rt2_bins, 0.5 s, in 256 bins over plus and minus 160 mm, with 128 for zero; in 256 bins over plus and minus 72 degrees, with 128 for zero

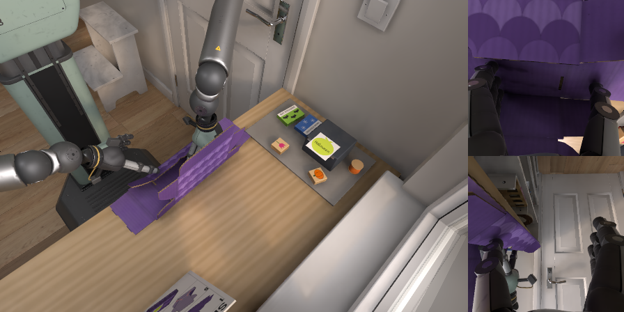R 351 69 820, 2 73 -68, -100 -3 -6, 126, tips 0 -76 145, 23 74 147, 0 74 147, -23 74 147. L 489 237 798, 10 -1 -99, -5 100 -2, 126, tips 0 76 145, 23 -74 146, 0 -74 146, -23 -74 146. Base. Camera 904 -109 1608, -38 41 -83, 69 72 5

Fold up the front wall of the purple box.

0 123 127 136 128 128 128 0 128 128 128 128 128 128 128 128 128 128 128 128 128 128 128 128 128 128 18 128 129 128 128 128 129 128 128 128 128 128 128 128 128 128
